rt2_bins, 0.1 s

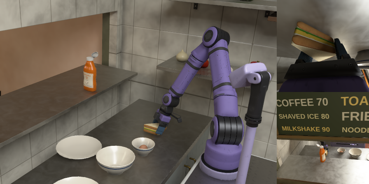R 654 -292 32, 27 20 -94, -70 71 -5, 63. Camera -6 1253 904, 43 -83 -36, -88 -47 5

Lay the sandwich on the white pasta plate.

0 132 136 142 129 128 126 84
